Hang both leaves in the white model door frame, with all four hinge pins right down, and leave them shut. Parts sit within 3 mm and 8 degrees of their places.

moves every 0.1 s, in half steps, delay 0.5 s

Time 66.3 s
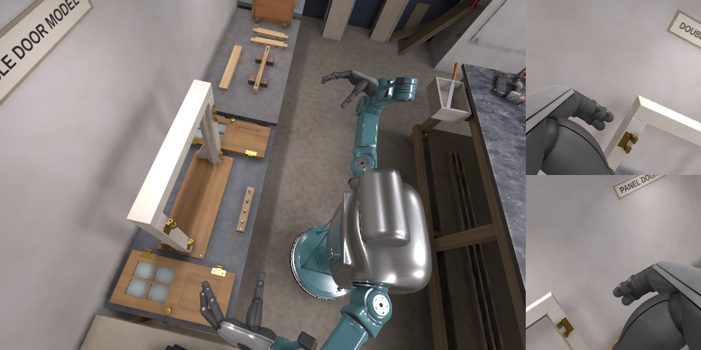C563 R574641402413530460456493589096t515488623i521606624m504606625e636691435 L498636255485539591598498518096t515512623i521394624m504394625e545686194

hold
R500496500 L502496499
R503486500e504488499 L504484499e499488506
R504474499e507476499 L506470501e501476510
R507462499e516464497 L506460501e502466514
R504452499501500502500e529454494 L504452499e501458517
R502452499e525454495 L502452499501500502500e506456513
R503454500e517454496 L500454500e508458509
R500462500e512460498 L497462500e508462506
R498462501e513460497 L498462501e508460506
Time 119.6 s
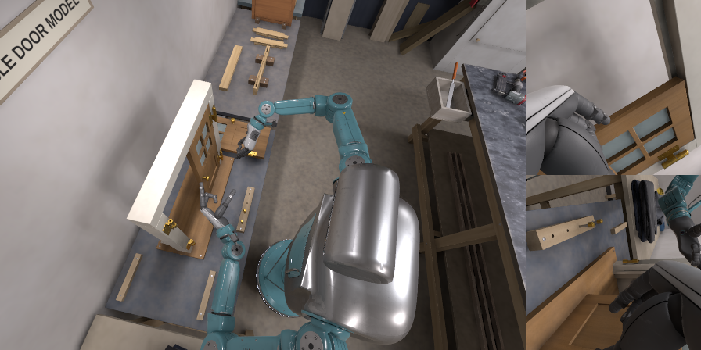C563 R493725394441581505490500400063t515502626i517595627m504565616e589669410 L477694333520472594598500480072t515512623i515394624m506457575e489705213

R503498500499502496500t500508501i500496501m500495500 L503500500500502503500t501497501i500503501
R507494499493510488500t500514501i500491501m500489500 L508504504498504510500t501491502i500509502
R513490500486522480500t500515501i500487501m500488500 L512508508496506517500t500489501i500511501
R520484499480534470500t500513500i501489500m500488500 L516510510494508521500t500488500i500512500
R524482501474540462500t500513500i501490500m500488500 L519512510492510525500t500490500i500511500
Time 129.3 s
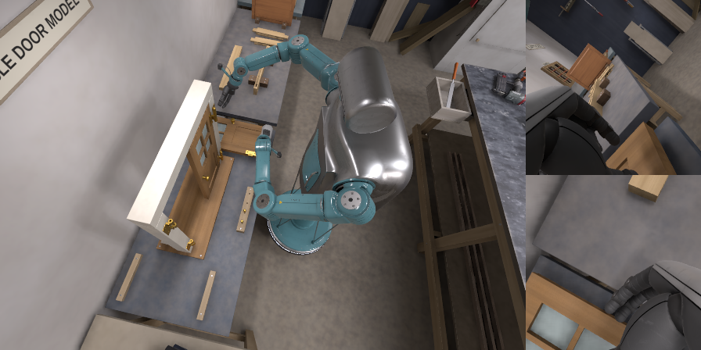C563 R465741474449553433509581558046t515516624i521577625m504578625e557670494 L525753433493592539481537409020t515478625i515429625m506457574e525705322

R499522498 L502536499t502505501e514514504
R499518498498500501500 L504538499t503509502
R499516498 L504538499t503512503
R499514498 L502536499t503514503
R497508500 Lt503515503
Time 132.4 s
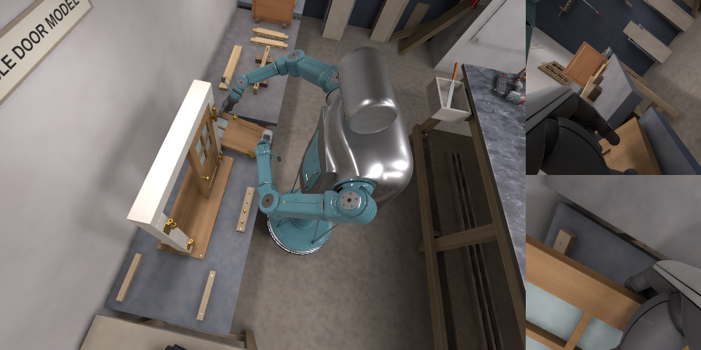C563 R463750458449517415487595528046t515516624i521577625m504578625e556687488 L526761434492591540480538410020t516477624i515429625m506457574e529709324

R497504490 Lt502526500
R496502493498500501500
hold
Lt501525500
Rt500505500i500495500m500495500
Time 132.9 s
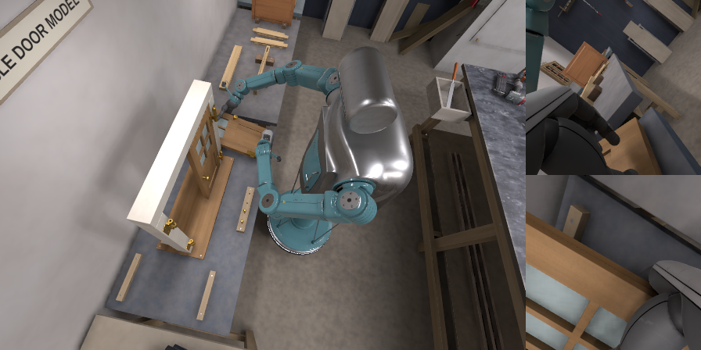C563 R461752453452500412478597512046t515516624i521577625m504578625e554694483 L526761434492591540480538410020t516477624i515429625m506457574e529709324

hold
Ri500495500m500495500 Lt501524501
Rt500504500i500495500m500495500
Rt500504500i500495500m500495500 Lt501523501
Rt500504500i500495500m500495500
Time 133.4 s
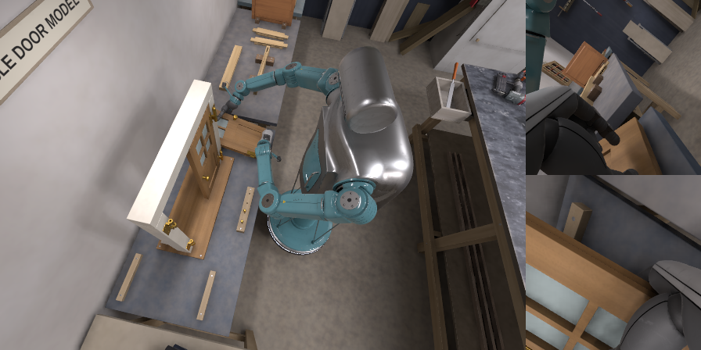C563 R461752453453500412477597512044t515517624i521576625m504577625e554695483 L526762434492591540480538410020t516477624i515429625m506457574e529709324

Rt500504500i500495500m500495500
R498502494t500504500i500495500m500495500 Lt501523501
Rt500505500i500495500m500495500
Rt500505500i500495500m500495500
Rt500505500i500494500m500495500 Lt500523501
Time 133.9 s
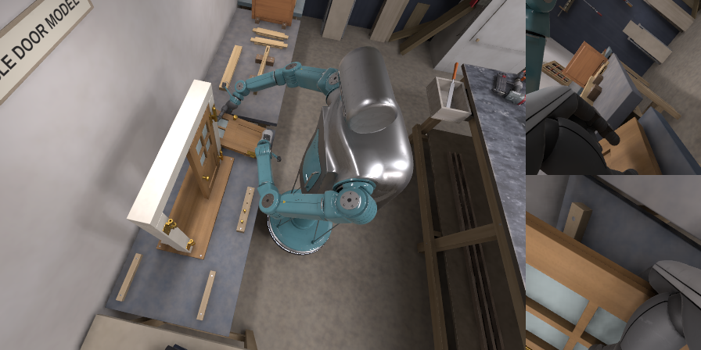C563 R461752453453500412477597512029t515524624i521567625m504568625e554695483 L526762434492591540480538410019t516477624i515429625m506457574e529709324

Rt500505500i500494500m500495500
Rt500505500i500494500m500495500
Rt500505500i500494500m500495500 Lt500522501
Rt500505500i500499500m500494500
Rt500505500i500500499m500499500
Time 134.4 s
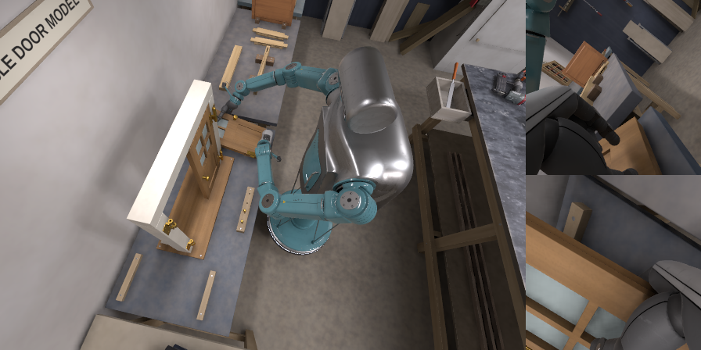C563 R461752453453500412477597512014t515531625i521559626m504560625e554695483 L526762434492591540480538410019t516477624i515429625m506457574e529709324

Rt500505500
Ri500498499m500498499
Rt501513495i499488496m500492497
Rt503526487i498479491m501487494
Rt505536478i497473486m501484491
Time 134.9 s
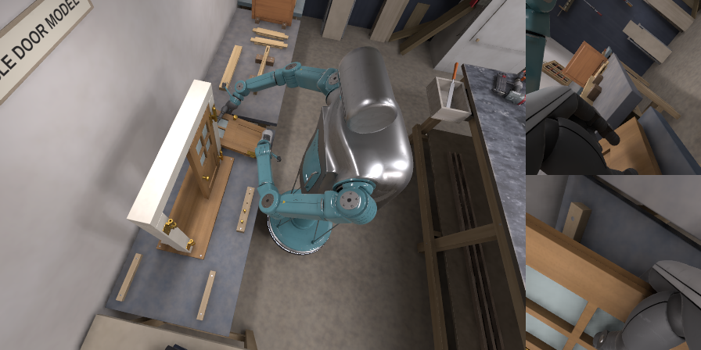C563 R461752453453500412477597512002t516538625i521556626m504555626e554695483 L526762434493591540480538410019t516476624i515429625m506457574e529709324

Rt505535479
hold
Rt506534480m498485492
Lt499522501
Rt505534480
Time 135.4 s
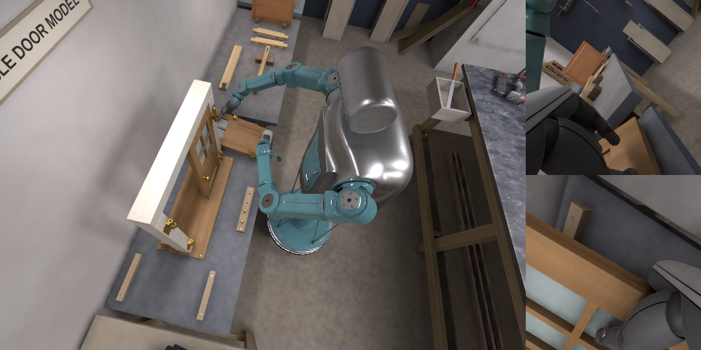C563 R461752453453500412477597512000t516542624i521553625m506554626e554695483 L526762434492591540480538410019t516476624i515429625m506457574e529709324

hold
hold
hold
hold
hold
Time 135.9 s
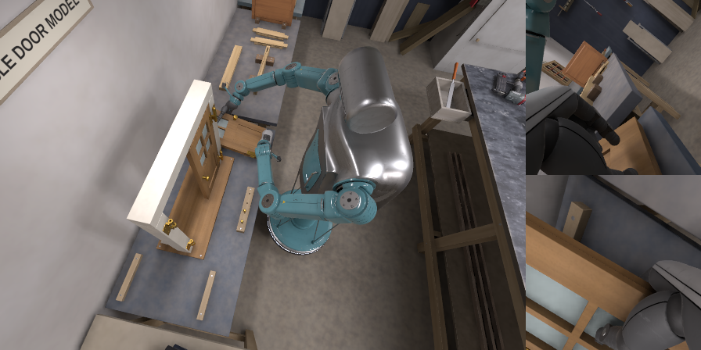C563 R461752453453500412477597512000t516542624i522553625m502553626e554695483 L526762434493591540480538410019t516476624i515429625m506457574e529709324

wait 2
L498502491
L497476490
L492446478500500503500
R499492498 L490424459501500507500t499502500
R504482499498500507500 L486432433499500511500t500486500
R512470498499498514500 L481450414495500512500t500483500
R519460497498498520500 L479458406495500512500t500486499
R526448497498498525500 L479460403495500512500
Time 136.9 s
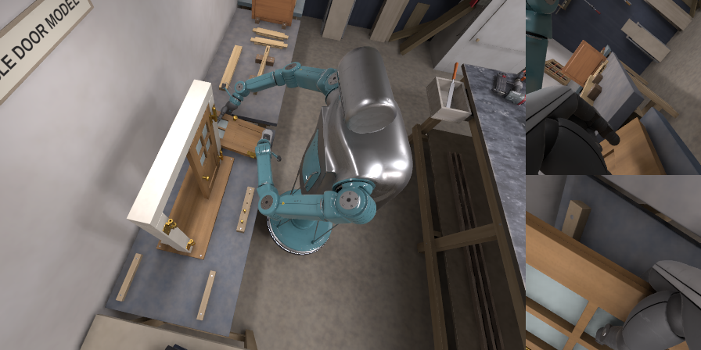C563 R461753452453500412478597512000t516542624i522553625m502553626e554695483 L525756431492592538480536409038t515496625i515429625m506457574e528709321

R535436495497498531500 L479464400493500514500
R539428494498496535500e569504523 L479466400493500514500
R545428491499496537500e575514515 L479470400493502514500
R551430489502498537500e580518509 L478476399493502514500
R558428488505498537500e583516506 L477482397493500514500
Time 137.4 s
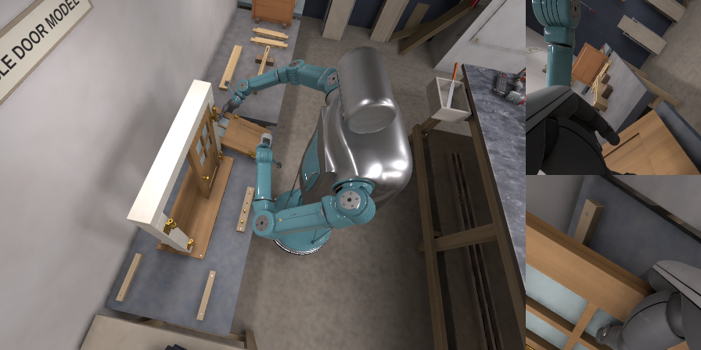C563 R464744452455494411465593511000t516542623i522553625m502554626e562693488 L520742409482592535477531408021t515479624i515429625m506457574e523705299

R562428487506498539500e584516501 L478486396493500514500
R564432486506500539500e583516493 L478492396492500515500
R568438485505500537500e584526479 L477498397492500515500
R572444484505498537500e586538465 L477504397493500514500
R578450484505498537500e586540457 L478508396493500514500
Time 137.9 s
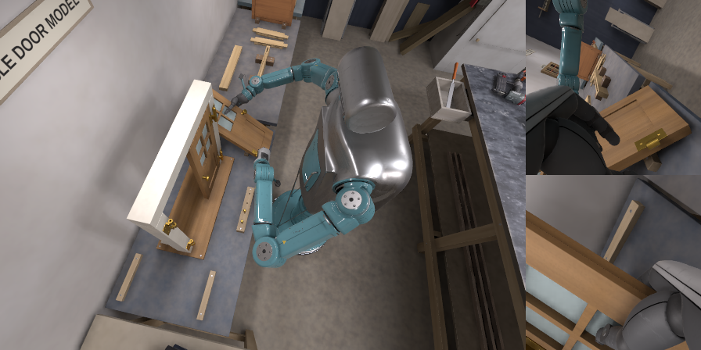C563 R477726449461482410437576512000t516542624i522553625m502553626e582695493 L514734382470590530473522406020t515478624i515429625m506457574e525694274

R581456485506500539500e583538449 L477510397494500515500
R582462483506500539500 L477512397494500515500
R584468482507498536500 L477512397492500515500
R586474481507498536500 L478514399492500515500
R587476480505498537500 L479526406493500514500
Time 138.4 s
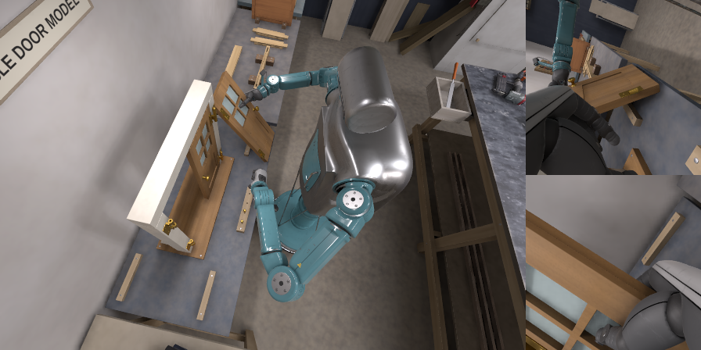C563 R496710445468476408415550517000t516542624i521553625m502553626e605702487 L508734354458587524471512405020t515478624i515429625m506457574e536681252

R580472480502498537500 L480536420493500511500
R543450480493496532500e516522453 L489544452
R498428478485492526500e477524488 L496544480
R447436474487490516500e433528522 L499530496
R415458464491488508500e404526538 L500512500500500503500
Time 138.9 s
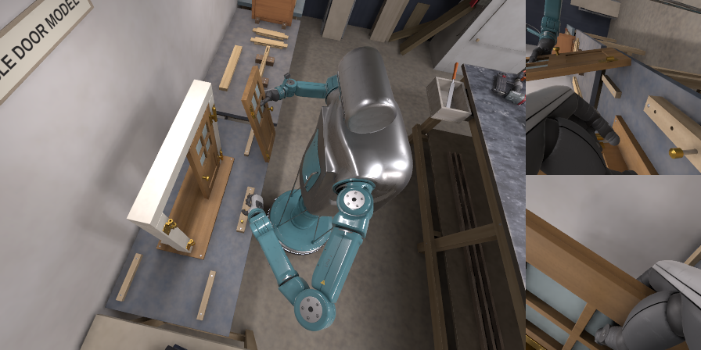C563 R519702441476473407403517519000t516541624i521553625m502552625e626710469 L501738327446582519470503405020t515478624i515429625m506457574e553671239

R409474451e402522532
R418482436498498501500e415520516 L500500500500500500500
R441486417498506501500e441520497
R462490401499512498500e463520487
R476494393499514498500e472518482
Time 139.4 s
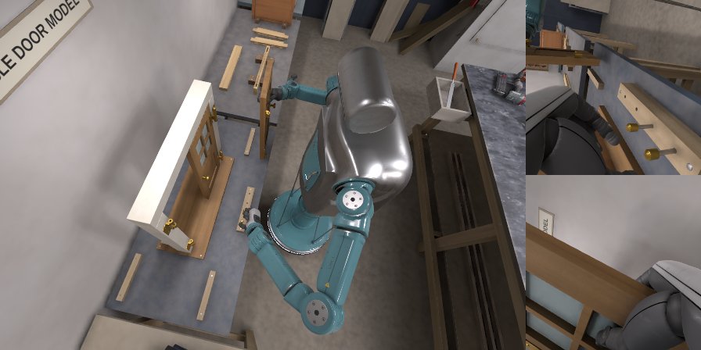C563 R516689434488463408401499513000t514540624i521552625m502551625e617717467 L500746321444581518470500405020t515478624i515429625m506457574e555673238

R477496391497516500500e466516484
R477496391497516500500
R478496393499516498500
R478496393500514500500
R478498396498514501500e416512474
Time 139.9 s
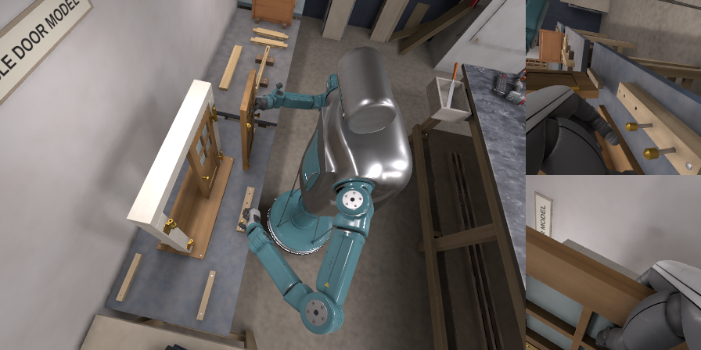C563 R502687412484464408402498517000t514540624i521552625m502551625e602722466 L500746321444581518470500405020t515478624i515429625m506457574e554673238

R477500394497514500500
R474500391499512498500
R473500395500510500500
R472500401500510500500
R472500407498510501500
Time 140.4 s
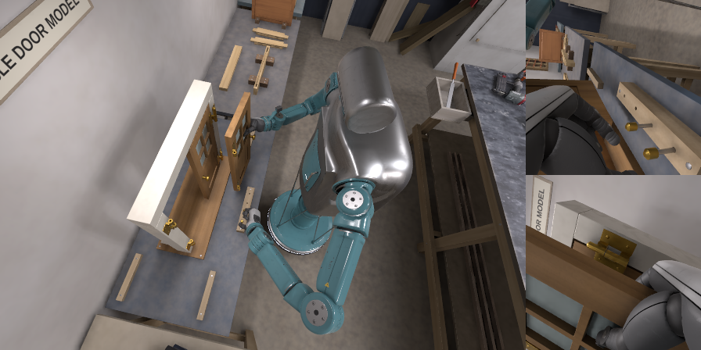C563 R495687384472463411405498531000t514540624i521552625m502551625e584724463 L500746321444581518470500405020t515478624i515429625m506457574e554673238

R468500412498508501500
R467500420498506501500
R467500426500506500500
R468502430500506500500e468488433
R469500435e450478453
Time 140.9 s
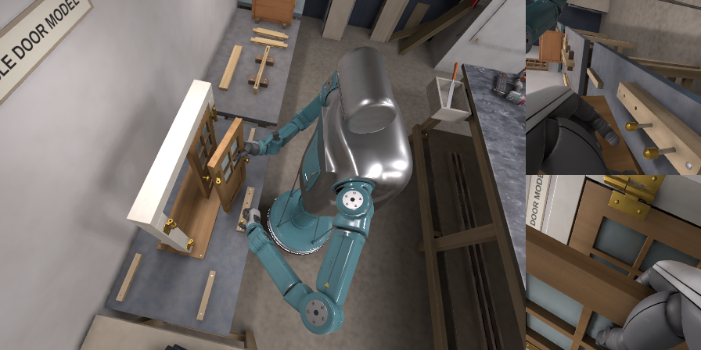C563 R488688357463463415408499540000t514540624i521552625m502551625e570730440 L500746320444581518470500405020t515478624i515429625m506457574e554673238

R469500440497504500500e439470465
R471500446497504500500e439466470
R475502458e446468480
R480500473e459474488
R487498487e476484494
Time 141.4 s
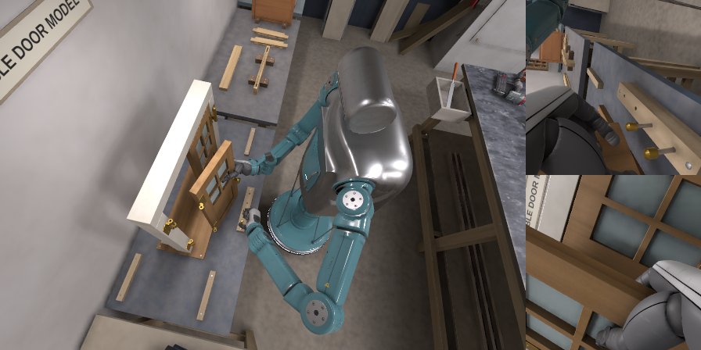C563 R479689337459463416411498545000t514540624i521551625m502551625e561728421 L500746320444581518470500405020t515478624i515429625m506457574e554673238

Re492494496
hold
hold
R500496500498502501500
hold
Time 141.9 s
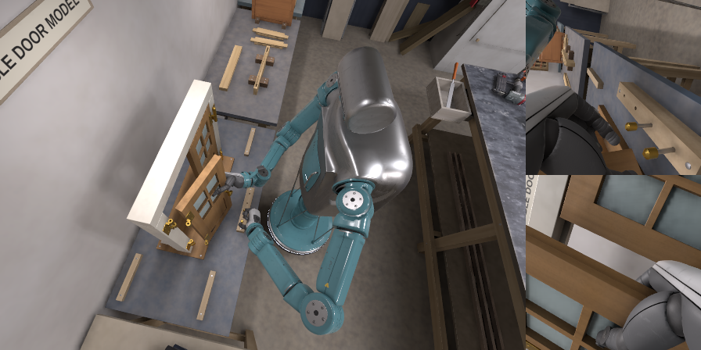C563 R473690328457463417411499546000t514540624i521552625m502551625e549721416 L500746320444581518470500405020t515478624i515429625m506457574e554673238

L500506500t500497500i500505500
L500518500
L502526499t500497500i500505500
L503530500t500496500i500505500
L502528499i500505500
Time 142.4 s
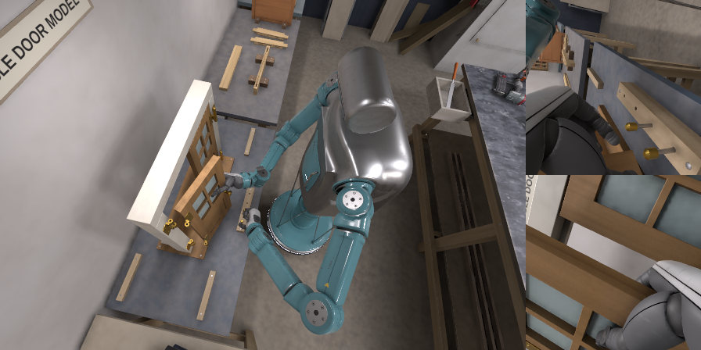C563 R473690328457463418412499547000t514540624i521551625m502551625e549721415 L500746320444581518470500405020t515478624i515429625m506457574e554673239

L501522502t500496500i500506500
L500516500t500496500i500506500
Lt500496500i501506500
Lt500496500i501506500
Lt500496500i501506500
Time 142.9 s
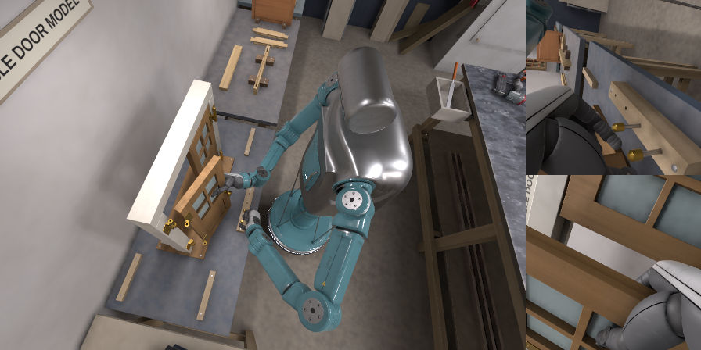C563 R473690328457463418412499547000t514540624i521551625m502551625e549721415 L500753320444581518470500405012t515473624i515436626m506457574e553676240

Lt500501500i500502499
Lt501496499i501505498m500500499
Lt501493498i501508497m500500497
hold
Lt500493498m500500497
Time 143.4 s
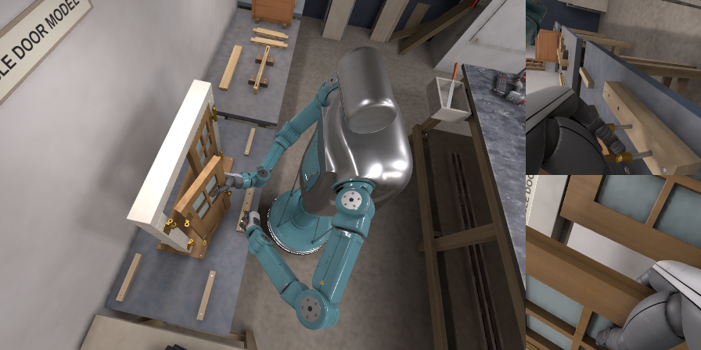C563 R473690328457463418412499547000t514540624i521552625m502551625e549721415 L500755320444581518470500405003t515468624i516444626m506457574e553677240

R499498498497500503500 L502490499m500500497
R493504498498502504500e487492500 L502474499501502502500m500500497
R490508498498504504500e482488500 L500460500m500500497
R489508499499504506500e482486497 L500454500500500500500
R489504499498504504500e485486497 L500442497m500500497
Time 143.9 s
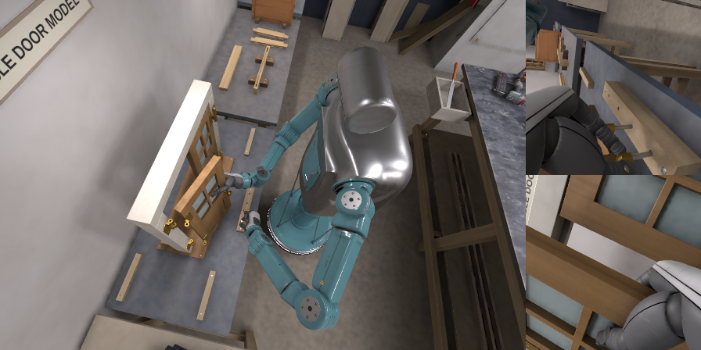C563 R473690328457463418412499547000t514540624i521552625m502551625e549721415 L500755320444581518470500405002t515468624i516445626m506457571e553677240

R487502500498504504500e483486498 L499426493
R487500500e483486501 L494414487
R487496500e483486504 L485404482t501493498m500499498
R491494502e487490503 L474402478500502503500
R496496501e494494502 L465404474
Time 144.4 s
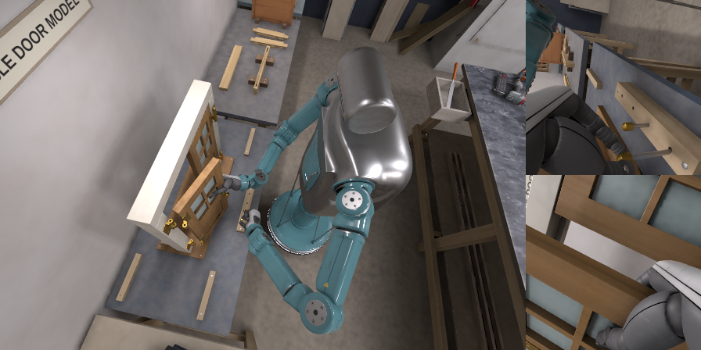C563 R470693327456462419413496550000t514540624i521552625m502551625e546718415 L500744320444581518469500405002t515468624i516445626m506457567e555672238

L457406471500502503500
L454408470
L454408470500502503500
L456408472
L457408471500502503500
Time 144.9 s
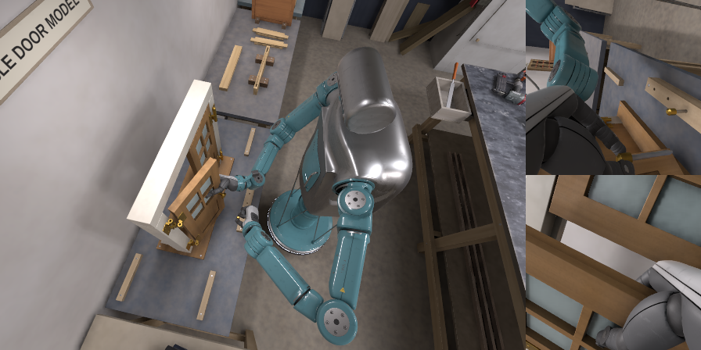C563 R467694328455461419414495550000t514540624i521552625m502551625e542715415 L494719315443580519469500405003t515467624i516445626m506456564e561664235

L457408471e474480509
L456408472500502503500e466478513
L456406472498502504500e463478515
L456408469
L456408469500500503500
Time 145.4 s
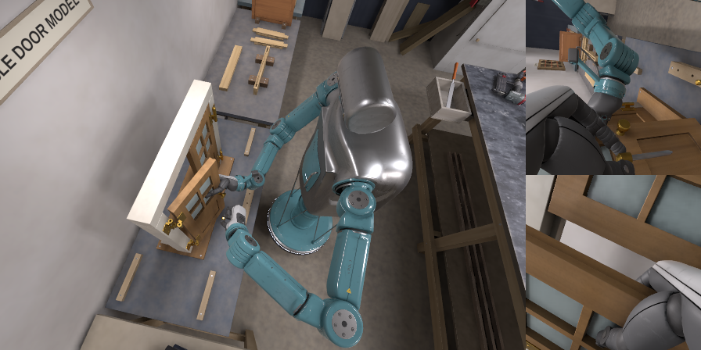C563 R467694328455461419414495550000t514540624i521552625m502551625e542715415 L483695306442579520467499406003t515467624i516445626m506455564e558660236

L454408473500500503500
L452408477498502504500
L446416485
L439428499
L441446507
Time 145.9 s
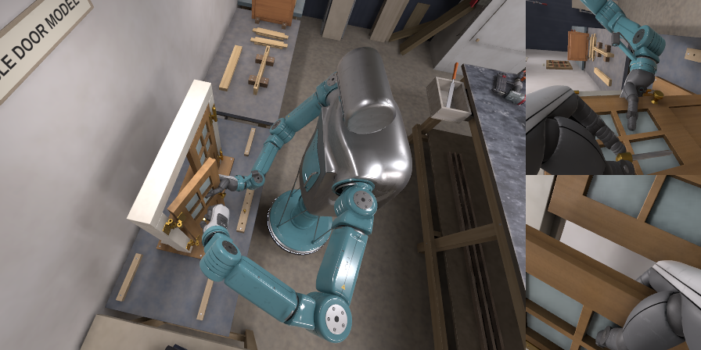C563 R467694328455461419414495550000t514540624i521552625m502551625e542715415 L471670298441578520465498406003t515467624i516445626m506455564e548654240

L451470510e459470545
L467490507e479482528
hold
hold
hold
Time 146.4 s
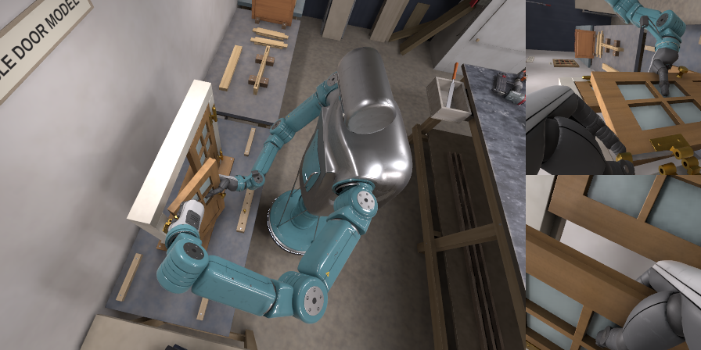C563 R467694328455461419414495550000t514540624i521552625m502551625e542715415 L456649295440577521464497407002t515467624i516445626m506455564e532645252

L503498500
hold
hold
R503494500
hold
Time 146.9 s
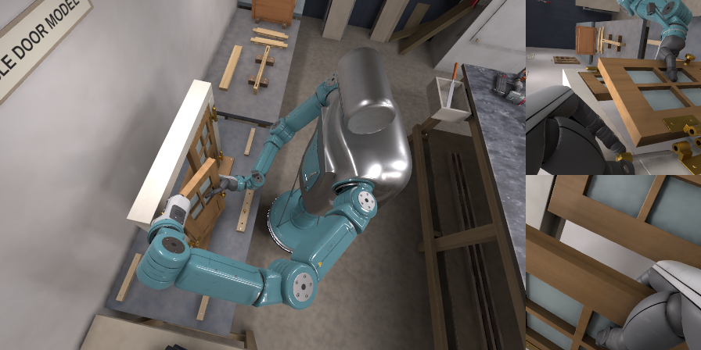C563 R467694327455461419414495550000t514540624i521552625m502551625e542716415 L451648296439577520464497407002t515467624i516445626m506455564e529643256

hold
hold
R501498502499500498500
R501500504e495494507
Re494492505
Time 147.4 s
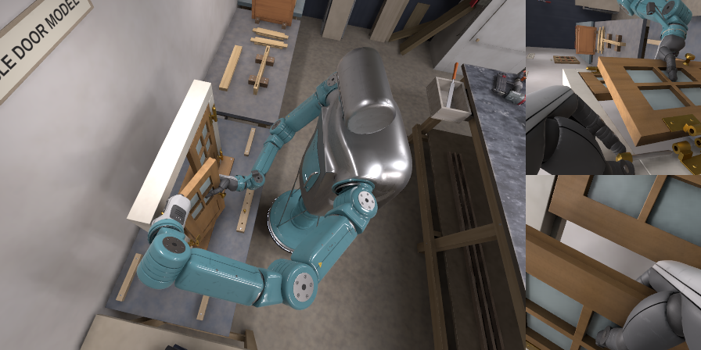C563 R467693328455461419414495550000t514540624i521552625m502551625e542716415 L452648296439577520464496407002t515467624i516445626m506455564e529643256

hold
hold
R502494499
hold
hold
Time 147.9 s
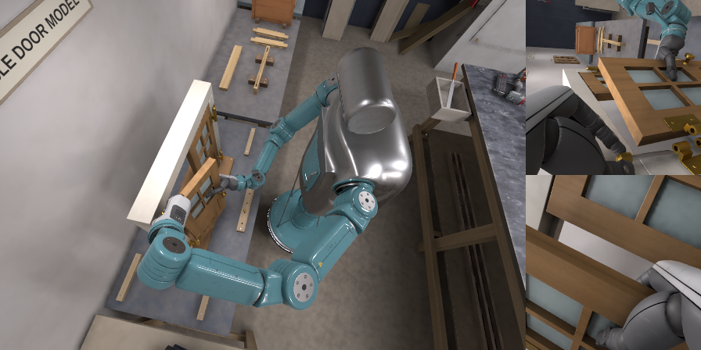C563 R467694328455462419414496550000t514540624i521552625m502551625e541715417 L452648296439577520464496407002t515467624i516445626m506455564e529642256

R497494500 L500500500502500499500
R492492499e486486502 L500504500503500497500
R487492500e480482504 L500506500505500496500
R486496502e483482504 L500506500505500496500
R485496504e484486503 L501506502
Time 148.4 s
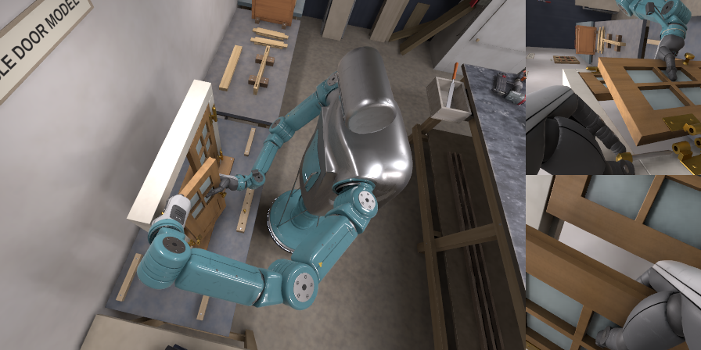C563 R467694328455462419414496550000t514540624i521552625m502551625e541715416 L452648296439577520464497407002t515467624i516445626m506455564e529643256

R485494504e484484503 L501506502
R487496503e486484502 L503506500
R488496502e486484502 L502506499
R493496501e493492501
Re497496500 L501500502
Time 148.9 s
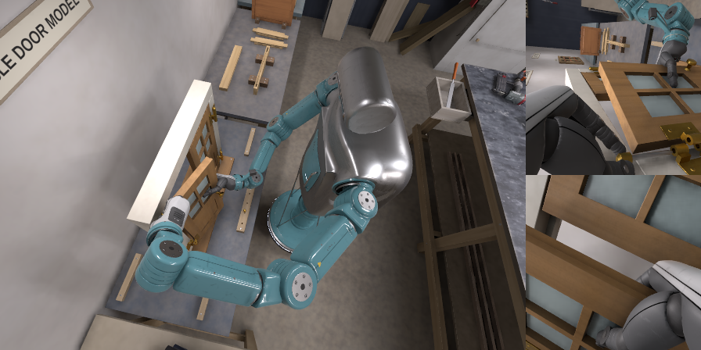C563 R464694329455462419414496550000t514540624i521552625m502551625e537711417 L451650296441578523464500407002t515467624i516445626m506455564e529643256

hold
hold
hold
hold
L498506501500502497500
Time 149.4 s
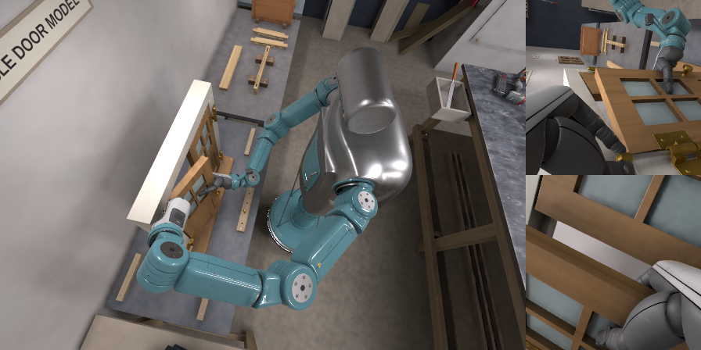C563 R461694329455462419414496550000t514540624i521552625m502551625e535709417 L451651296442578523464500407002t515467624i516445626m506455564e529644255

R500496500500498503500e493492504 L498512501499502493500
Re493492504 L496514501499500493500
R500496500498500501500 L496516501498500494500
L498518501499500496500
L500520500
L502526499
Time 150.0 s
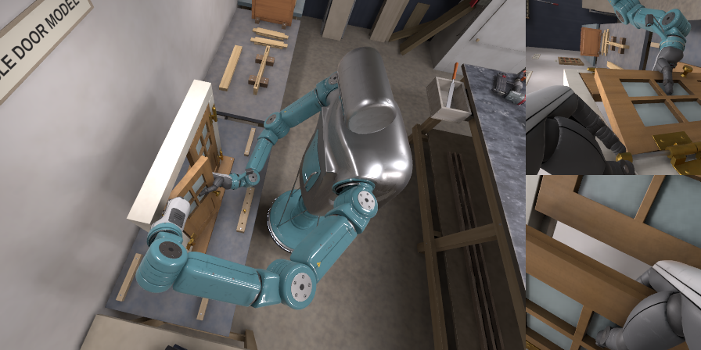C563 R462694329455462419413495550000t514540624i521552625m502551625e534708418 L451653296444579523463501407002t515467624i516445626m506455564e528644256

L503530500
L501532502
L500528500
L500522500
L501514502
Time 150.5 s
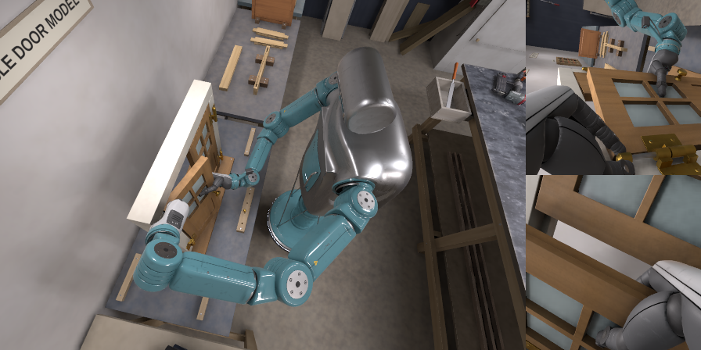C563 R462694329455462419413495550000t514540624i521552625m502551625e534708418 L450658296446581523464502407002t515467624i516445626m506455564e528646256

L501508502
hold
hold
L500502500500502500500t501497500i501504499
L502502499500504500500t501500500i500501500
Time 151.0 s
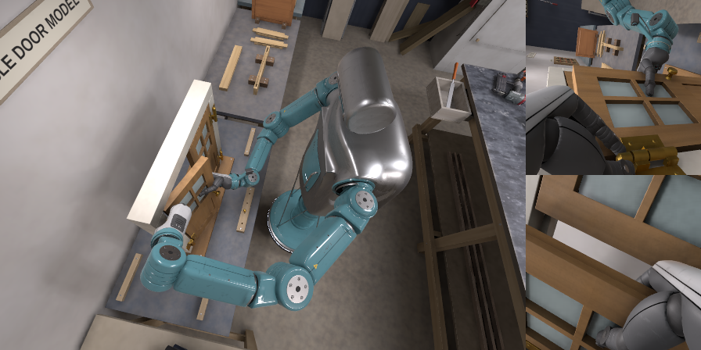C563 R462694329455462419413495550000t514540624i521552625m502551625e534708418 L450665296446581523464502407002t515467624i516445626m506455564e529650255

L502502499500506500500t500501500i500499500
L500500500500506500500t500502500i500498500
L500498500500506500500t500502500i500498500
L503496500500506500500t500503500i500497500
L519488495t499510500i499489499m500500502
L536484493t499514500i499487499m500499504
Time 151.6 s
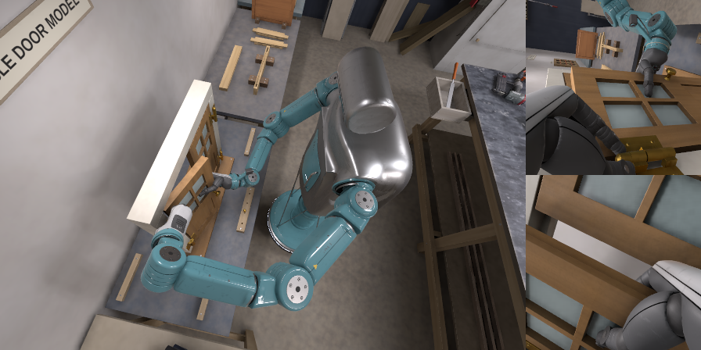C563 R462694329455462419413495550000t514540624i521552625m502551625e534708418 L451665296446581524461502408004t515469624i516444626m506456564e528650255

L552504501t500508500m500500505e545508457
L564534514500498500500t500501500
L566562526500496500500t500497500m500500502
L562578534500496500500m500500502
L561584535500496500500m500500502
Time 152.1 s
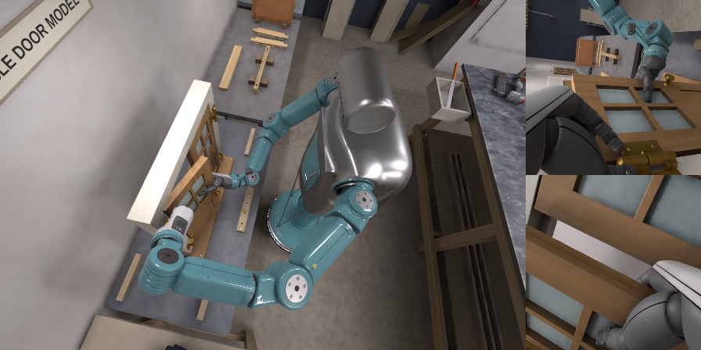C563 R461694329455462419413495550000t514540624i521552625m502551625e534708418 L454663296447581526458502409018t515478624i515434625m507455566e530650253

L561584535500496500500m500500502
L562584537500496500500m500500502
L561584535500496500500
L561584535500496500500m500500502
L561582535500496500500
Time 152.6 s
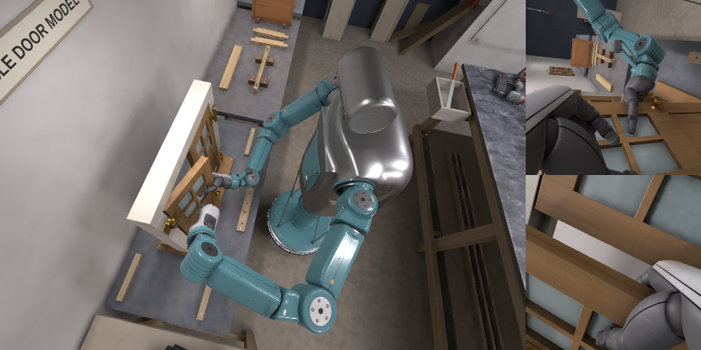C563 R462694329456462419413495550000t514540624i521552625m502551625e534708418 L470679302446581523461501408021t515478624i515429625m507456571e545657241

L561582535500496500500m500501501
L559584537500496500500
L556586539500496500500
L552586540499496498500e494514502
L541586546
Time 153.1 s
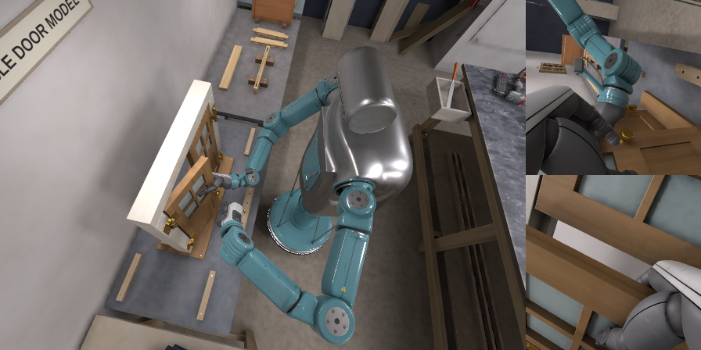C563 R462694329456462419413495550000t514540624i521552625m502551625e534708418 L486702312445581521466501406021t515478624i515429625m507456573e557662236

L529586554
L522586555500500500500
L514582548
L508570532
L505554512
